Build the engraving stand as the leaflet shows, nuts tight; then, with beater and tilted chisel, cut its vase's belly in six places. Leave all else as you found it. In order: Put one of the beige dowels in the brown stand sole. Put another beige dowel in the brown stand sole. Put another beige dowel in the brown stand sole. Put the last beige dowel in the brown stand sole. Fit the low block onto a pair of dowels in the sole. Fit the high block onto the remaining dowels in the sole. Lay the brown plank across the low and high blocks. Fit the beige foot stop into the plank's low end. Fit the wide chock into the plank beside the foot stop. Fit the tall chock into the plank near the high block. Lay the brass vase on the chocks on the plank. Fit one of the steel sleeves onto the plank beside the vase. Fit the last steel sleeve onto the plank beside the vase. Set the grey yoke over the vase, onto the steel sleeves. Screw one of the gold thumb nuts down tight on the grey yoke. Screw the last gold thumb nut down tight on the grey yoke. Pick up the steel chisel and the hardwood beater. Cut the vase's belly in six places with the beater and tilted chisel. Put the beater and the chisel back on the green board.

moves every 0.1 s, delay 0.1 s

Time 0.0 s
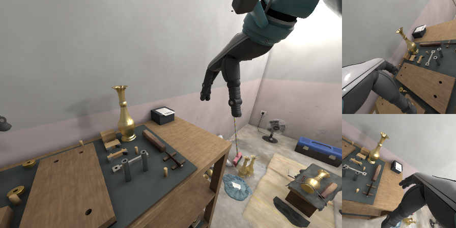C522 R525521317500600500476500597096t515488623i521606624m504606625e595508286 L427524282500600500523500403096t515512623i521394624m504394625e376511228 E485523

hold
R500498500 L500498500
R500495499e498499503 L500495499e500499503
R500490498e497497504 L500490498e501496505
R500485498e497493503 L501485498e501491504
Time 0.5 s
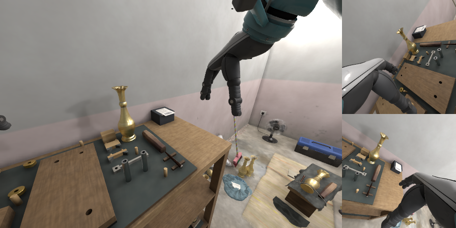C522 R525521317500600500476500597096t515488623i521606624m504606625e594509288 L426524283500600500523500403096t515512623i521394624m504394625e376512230 E485523

R501481499501500500500e497488501 L501481499501500500500e502487502
R501477499e497484499 L500478499e503483501
R500474499e495482498 L500475499e504481501
R500471499e493480498 L500471500e506479502
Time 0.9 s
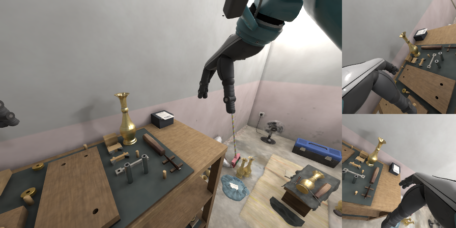C522 R524520322500600501476499597096t515488623i521606624m504606625e591512293 L425524287500600501523501403096t515512623i521394624m504394625e376515236 E485523

R500475500e495481497 L500474500e505479500
R500477500e497481496 L500476500e504480498
R500479500e498482496 L500480500e503481497
R500478500e497481496 L500478500e504481498
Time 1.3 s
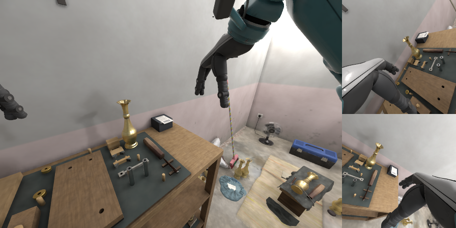C522 R523520327500600501476499597096t515488623i521606624m504606625e588513297 L424523292500600501523501403096t515512623i521394624m504394625e376516241 E485523

R500479500e497482496 L500479500e504481498
R500480500e498483496 L500480500e503482498
R500480500e498482496 L500480500e503482498
R500479500e498482496 L500479500e503481498
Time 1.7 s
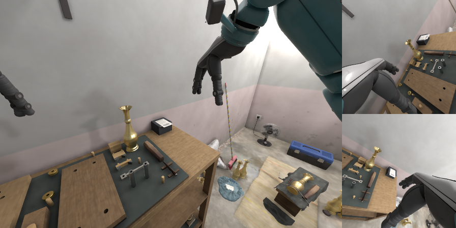C522 R522520331500600501476499597096t515488623i521606624m504606625e586515300 L423523297500600501523501403096t515512623i521394624m504394625e377518244 E485523

R500479500e498481496 L500478500e504481498
R500480501e498482496 L500480500e503481498
R500479501e498481496 L500480500e503481498
R500478500e497481496 L500478501e504480498
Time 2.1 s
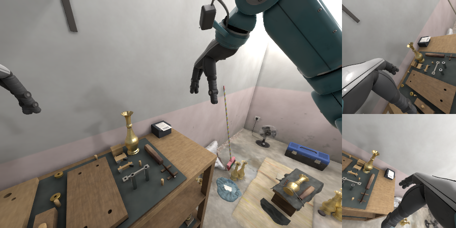C522 R521521336500600501476499597096t515488623i521606624m504606625e584516302 L422524301500600501523501403096t515512623i521394624m504394625e377519247 E485523

R500480500e497483497 L500480501e504482499
R500482501e498484497 L500482501e503483499
R499480501e497482497 L500480500e503482499
R500479500e497482497 L500479500e503481499
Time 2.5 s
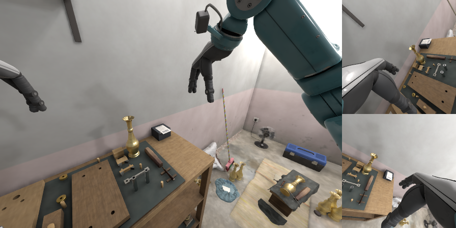C522 R520521340500600501476499597096t515488623i521606624m504606625e582518305 L421524305500600501523501403096t515512623i521394624m504394625e378520250 E485523

R500480500e497482497 L500479500e503481499
R500479501e496482498 L500479501e504481500
R499479501e496482498 L500479501e504481500
R499479501e496482498 L499479501499500500500e504482501
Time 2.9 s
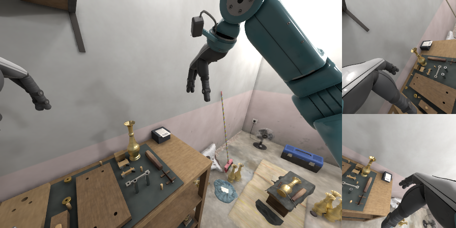C522 R519521343500600501476499597096t515488623i521606624m504606625e579520307 L420524309500600501523501403096t515512623i521394624m504394625e378522254 E485523

R500481501499500500500e496483499 L499481501e504483501
R500484501e497486499 L500484501e502485500
R500488501e497490500 L500488501e501490501
R500493501e497496502 L500493501e502496503
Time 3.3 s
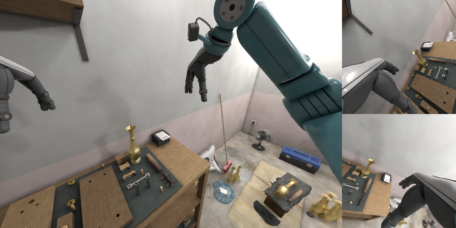C522 R518523346500600500476500597096t515488623i521606624m504606625e578522310 L419526312500600500523500403096t515512623i521394624m504394625e379525256 E485523

Re496501502 Le502500505
hold
hold
hold
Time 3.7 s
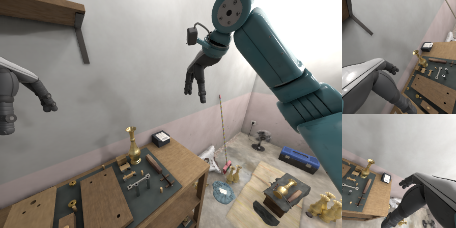C522 R518524347500600500476500597096t515488623i521606624m504606625e576524311 L419527313500600500523500403096t515512623i521394624m504394625e379526258 E485523

hold
E501502
E510519
E524547
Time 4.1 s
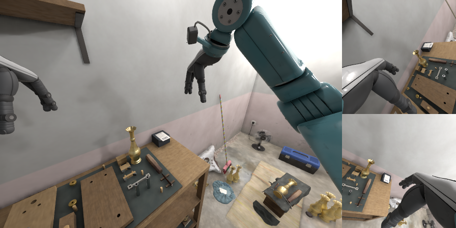C523 R518524347500600500477500597096t515488623i521606624m504606625e577524311 L420526313500600500523500403096t515512623i521394624m504394625e379526259 E485524

E540577
E548594
E547591
E534567
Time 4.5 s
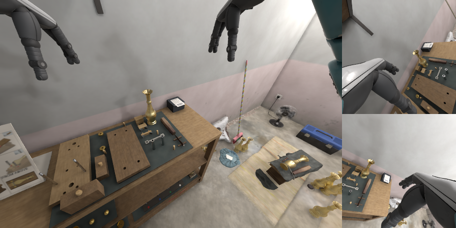C541 R537517344500600500493500600096t515488623i521606624m504606625e589517298 L434520326500600500507500400096t515512623i521394624m504394625e386519279 E495542

hold
hold
hold
hold
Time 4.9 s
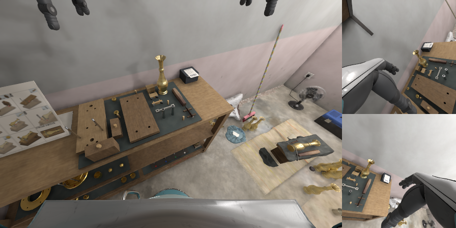C551 R547514341500600500502500600096t515488623i521606624m504606625e595514291 L443517333500600500498500400096t515512623i521394624m504394625e391516291 E500552

hold
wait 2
B502500505
B508498516
B517497532
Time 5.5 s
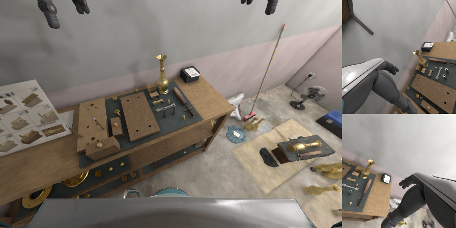C551 R547514341500600500502500600096t515488623i521606624m504606625e595514291 L443516333500600500498500400096t515512623i521394624m504394625e391516291 E500552

B525496546
B530496557
B534495565
B536495569
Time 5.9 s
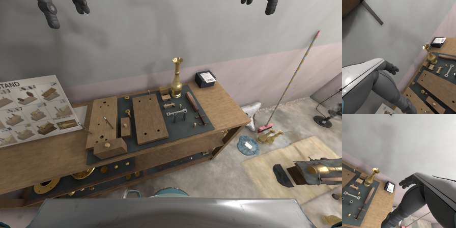C551 R547514341500600500502500600096t515488623i521606624m504606625e594514291 L443517333500600500498500400096t515512623i521394624m504394625e391516291 E500552

B535495569
B533496564
B529496556
B523497545
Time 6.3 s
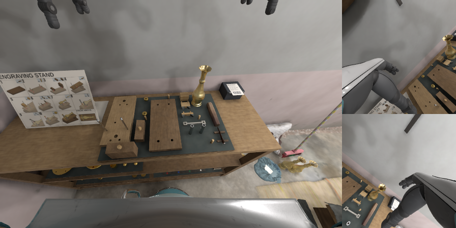C551 R547514341500600500502500600096t515488623i521606624m504606625e596514287 L443517333500600500498500400096t515512623i521394624m504394625e392516291 E500552

B515498531
B507499514
R500499498
hold
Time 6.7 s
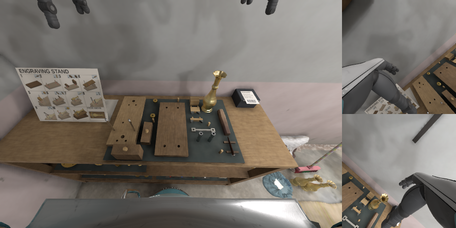C551 R547514341500600500502500600096t515488623i521606624m504606625e595514291 L443517333500600500498500400096t515512623i521394624m504394625e391516290 E500552

hold
hold
hold
hold
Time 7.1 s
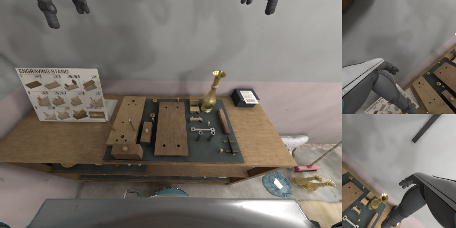C551 R547514341500600500502500600096t515488623i521606624m504606625e595514291 L443517333500600500498500400096t515512623i521394624m504394625e391516290 E500552

Ri501500500
Ri502500500m501500500
Ri502500500m502500500
Rm502500500
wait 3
R500511500500499500500t500501500i501497501m500499500e507504497
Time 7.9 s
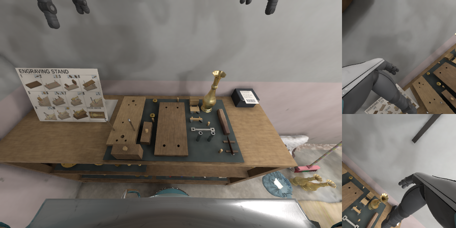C551 R547514341500600500502500600096t515488623i523606624m506606625e595514291 L443517333500600500498500400096t515512623i521394624m504394625e391516291 E500552

R501523499500497500500t500506501i501490501m500493500e515507493
R502537499500495500500t500511501i500486501m500488500e523513489
R502546499500493500500t500515501i500488500m500488500e526521488
R502553499500492500500t500513500i500489500m500488500e523529491
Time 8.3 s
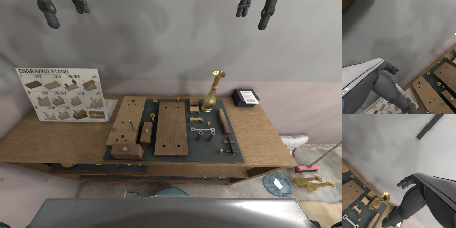C551 R548525341500600500497500600084t515496624i524593626m506597625e603519287 L443516333500600500498500400096t515512623i521394624m504394625e391516291 E500552

R502555499500493501500t500512500i500489500m500488500e521531490 Le500500500
R502555499500493501500t500513500i500489500m500488500
R502555498500492500500t500513500i500489500m500488500
R502555498499492500500t500511500i500488500m500488500
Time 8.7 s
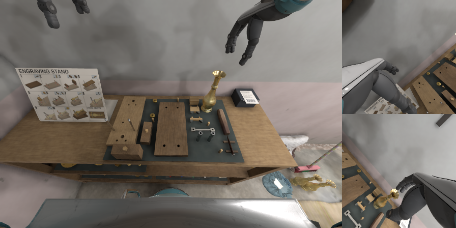C551 R548548341500600501485499599054t515512624i524580626m506583625e611533283 L443516333500600500498500400096t515512623i521394624m504394625e391516291 E500552

R502555499499493500500t500509500i500488500m500488500
R502555499500493500500t500509500i500494500m500489500
R502555498500492500500t500504500i500495500m500495500
R502554498500492500500t500503500m500496500
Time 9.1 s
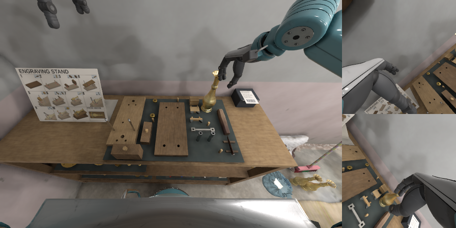C551 R549572340500600500475500597029t515524625i524568626m506568625e616544277 L443517333500600500498500400096t515512623i521394624m504394625e391516291 E500552

R502555499500493500500t500502499i500497499m500498499
R502555499500493501500t501512497i499494498m500493498
R502555499500493501500t500501500i500499500m500499500
R503555499501492500500t500507498i500497499m500497499
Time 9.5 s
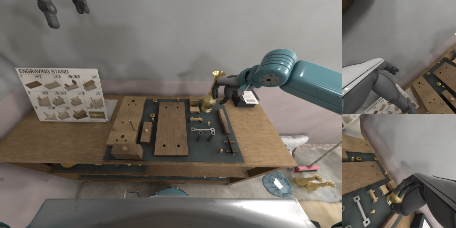C551 R550593339500600499465501594021t515528624i524564625m506565625e617551274 L443517333500600500498500400096t515512623i521394624m504394625e391516291 E500552

R502555498501492500500t499496501i500503501m500503501
R502551498500494500500
R501546499500495500500e497514498
R501536500t500498501e497510499
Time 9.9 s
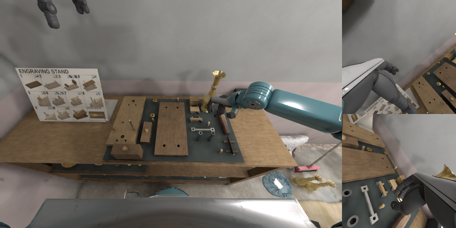C551 R551616339500600500455500589020t515530623i523564625m506565625e617560270 L443517333500600500498500400096t515512623i521394624m504394625e391516291 E500552

R501525500
R500512500
hold
R499500500
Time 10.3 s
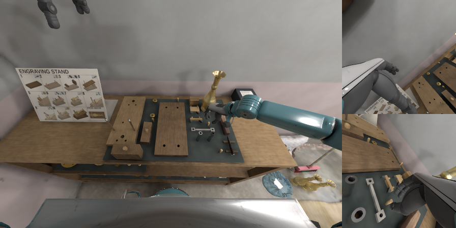C551 R551627339500600500453500588023t515527624i523565625m506566625e616563270 L443517333500600500498500400096t515512623i521394624m504394625e391516291 E500552

hold
hold
hold
R501508501
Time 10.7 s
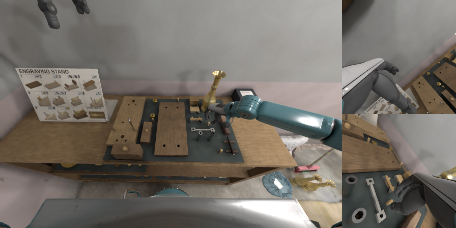C551 R551627339500600500453500588023t515528624i523565625m506566625e616564270 L443517333500600500498500400096t515512623i521394624m504394625e391516291 E500552

R501516501
R501519501500499500500
R500516500
R500510500
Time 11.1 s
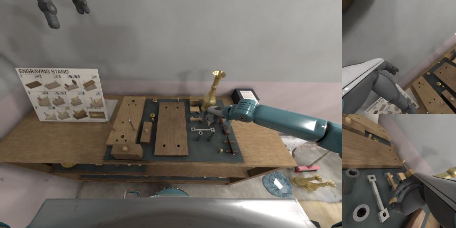C551 R551633339500600500452500588023t515528624i523565625m506566625e615566270 L443517333500600500498500400096t515512623i521394624m504394625e391516291 E500552

hold
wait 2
Rt500506500i500495500m500495500
hold
Ri500495500m500495500
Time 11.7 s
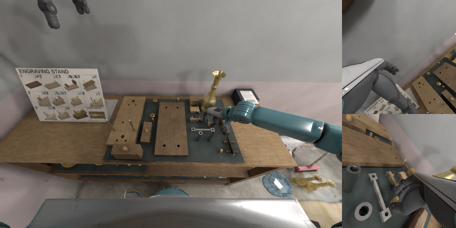C551 R551635339500600500452500588018t515530625i523563626m506563625e614567270 L443517333500600500498500400096t515512623i521394624m504394625e391516291 E500552

Rt500505500i500495500m500495500
Rt500504500i500495500m500495500
Rt500505500i500494500m500495500
Rt500505500i500494500m500495500
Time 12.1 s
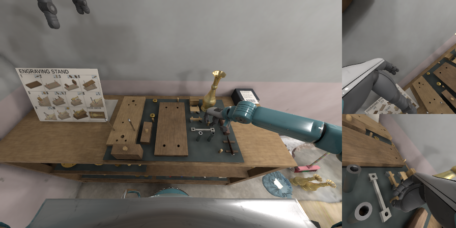C551 R551635339500600500452500588007t515535625i524557626m506557625e614567270 L443517333500600500498500400096t515512623i521394624m504394625e391516291 E500552

Rt500502499i500499499m500499499
Rt501506497i499498498m500498498
Rt501508497i499498498m500497498
hold
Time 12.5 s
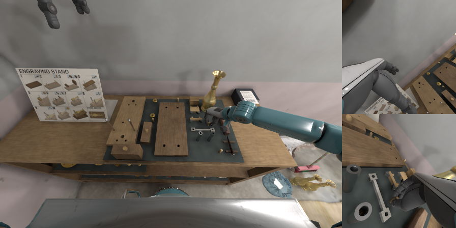C551 R551635339500600500452500588005t515537624i524556625m506557625e614567270 L443517333500600500498500400096t515512623i521394624m504394625e391516291 E500552

Ri500496499
Rt500506498
hold
hold
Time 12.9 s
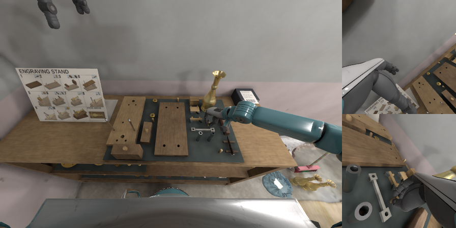C551 R551635339500600500452500588004t515537624i524555625m506557625e614567270 L443517333500600500498500400096t515512623i521394624m504394625e391516291 E500552

R498491502
R494482504
R483480511
R471483518
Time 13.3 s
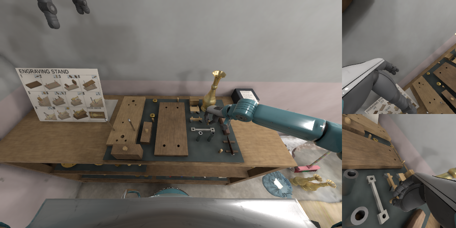C551 R550631340500600500452500588003t515537624i524554625m506557625e614566271 L443517333500600500498500400096t515512623i521394624m504394625e391516291 E500552

R463488524501500499500
R460492527e467504531
R458494527e463503531
R458494527501500499500e461502529
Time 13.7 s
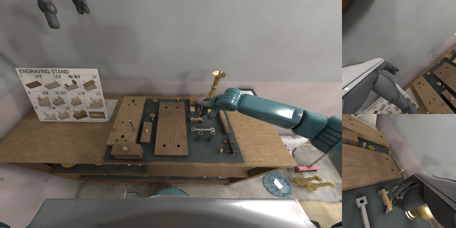C551 R536626349501600501452500588003t515537624i524554625m506557625e604567282 L443517333500600500498500400096t515512623i521394624m504394625e391516291 E500552

R458495527
R459495526
R461496524502500500500
R466498521502501499500
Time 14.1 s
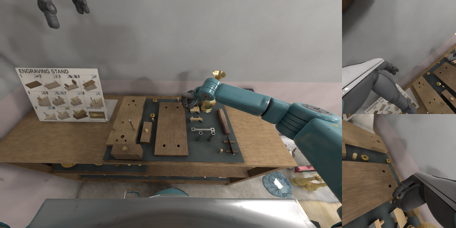C551 R516623362502600501452500588003t515537624i524554625m506557625e582568296 L443516333500600500498500400096t515512623i521394624m504394625e391516291 E500552

R478506514
R490512507501500500500
R497510503
R500504501
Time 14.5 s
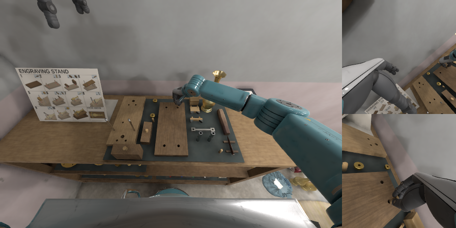C551 R508626368503600502453499588003t515537624i524554625m506557625e574569298 L443516333500600500498500400096t515512623i521394624m504394625e391516291 E500552

Rt501505499i499498499m500495498
hold
hold
R501502500502500502500
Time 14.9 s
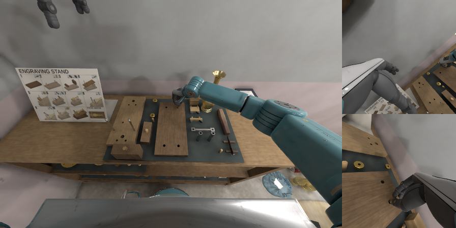C551 R508627368503600503453499588004t516537624i524555625m506556625e574569298 L443516333500600500498500400096t515512623i521394624m504394625e391516291 E500552

R501503500503500503500
R501503500
R500502500501500501500
R500504500
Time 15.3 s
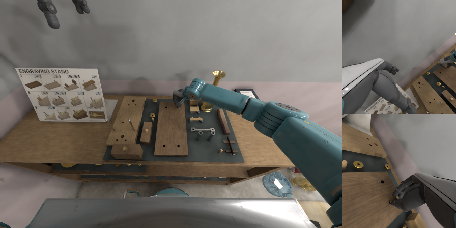C551 R508627368500600506453495588004t516537624i524555625m506556625e575571297 L443516333500600500498500400096t515512623i521394624m504394625e391516291 E500552

R500505500
R500506500
R500507500
R500508500
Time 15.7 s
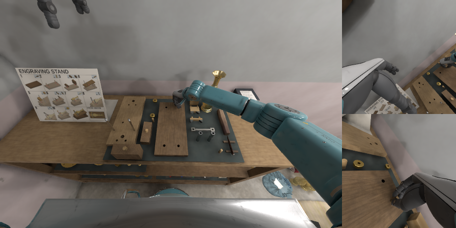C551 R508630368500600506453495588004t516537624i524555625m506556625e575572297 L443516333500600500498500400096t515512623i521394624m504394625e391516291 E500552

R500508500
R500505500
hold
hold
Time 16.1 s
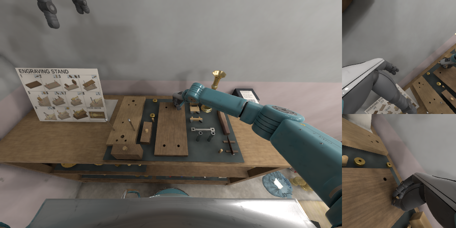C551 R508632368500600506453495588004t516537624i524555625m506556625e574573297 L443516333500600500498500400096t515512623i521394624m504394625e391516291 E500552

Rt500505499i499498500m500497499
Rt500502500i500499500m500499500
Rt500499500i500501500m500501500
Rt500498500
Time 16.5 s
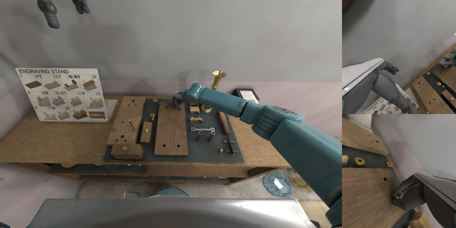C551 R508632368500600506453494588005t516536625i524555625m507557626e574573297 L443516333500600500498500400096t515512623i521394624m504394625e391516291 E500552

Rt500498500i500502500m500502500
Rt500497500i500503500m500502500
Rt500495500i500507500m500506500
Rt500495500i500507500m500507500
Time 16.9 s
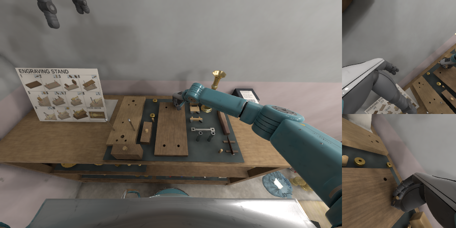C551 R508632368500600506453495588010t516534625i524558625m507559626e574573297 L443516333500600500498500400096t515512623i521394624m504394625e391516291 E500552

Rm500505500
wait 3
Rt499500500
hold
hold
R500490502499501500500t500498500i500501500m500501500
